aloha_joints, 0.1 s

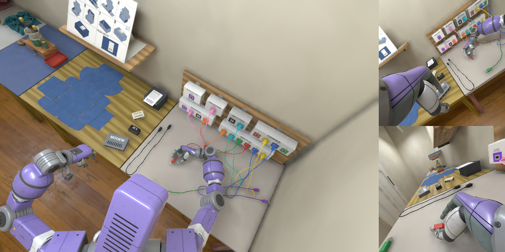R joints 78 34 -42 44 117 -76 -26, 575 -181 26, -42 71 -56, 86 51 0, 15, tips 15 26 124, 15 68 126, 6 44 74, -10 40 66. L joints 84 59 -22 122 82 -94 15, 459 220 264, 0 -1 -100, -82 57 0, 15, tips 15 -25 124, 15 -68 125, 6 -43 75, -10 -40 67. Torso joints 388. Base. Camera 86 -128 1251, 50 -10 -86, -2 -99 10
[1.461, 1.023, -0.379, 2.134, 1.436, -1.644, 0.256, 0.16, 0.015, -0.025, 0.124, 0.015, -0.068, 0.125, 0.006, -0.043, 0.075, -0.010, -0.040, 0.067, 1.366, 0.597, -0.725, 0.776, 2.038, -1.327, -0.462, 0.16, 0.015, 0.026, 0.124, 0.015, 0.068, 0.126, 0.006, 0.044, 0.074, -0.010, 0.040, 0.066, 0.388, 0.000, 0.000, 0.000]

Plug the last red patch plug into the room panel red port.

[1.461, 1.023, -0.379, 2.134, 1.436, -1.644, 0.256, 0.16, 0.015, -0.025, 0.125, 0.016, -0.068, 0.126, 0.006, -0.043, 0.074, -0.010, -0.040, 0.067, 1.365, 0.583, -0.730, 0.754, 2.030, -1.334, -0.487, 0.16, 0.015, 0.026, 0.124, 0.015, 0.068, 0.126, 0.006, 0.044, 0.074, -0.010, 0.040, 0.066, 0.388, 0.000, 0.000, 0.000]
